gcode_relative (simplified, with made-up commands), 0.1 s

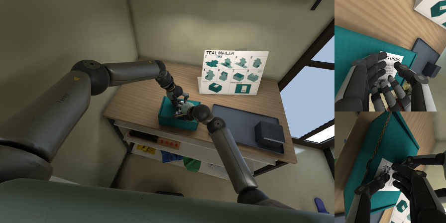R 610 -30 952, 57 31 -76, 66 37 65, 4, tips 0 -10 143, 23 12 146, 0 12 147, -23 12 146. L 674 -29 958, 11 -46 -88, 15 -87 48, 16, tips 0 17 145, 23 -16 146, 0 -16 146, -23 -17 147. Base. Head 6 54. Camera 126 6 1621, 58 6 -82, 10 -99 0

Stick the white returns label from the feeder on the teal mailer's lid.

T1 G91 G1 X0.0 Y0.0 Z0.0 A0.0 B0.0 C0.0 S20.7
T1 M100 (thumb) 0.0 -1.7 0.3
T2 G91 G1 X0.3 Y-1.2 Z2.6 A0.0 B-0.3 C0.2 S35.4
T2 M100 (index) 0.0 -1.4 0.0
T2 M100 (middle) 0.0 -1.8 0.2
T2 M100 (ring) 0.0 -1.5 0.0
